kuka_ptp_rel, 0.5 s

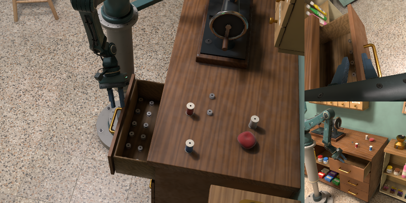R joints 46 55 144 -29 -54 -15, 328 -205 787, 62 -23 -75, -64 -70 -31, 30. Camera 1182 -608 2087, -49 33 -81, 55 83 0

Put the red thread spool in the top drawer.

PTP_REL {A1 -27.78, A2 -8.48, A3 -0.04, A4 26.91, A5 -1.33, A6 29.42}
GRIP(60.4)
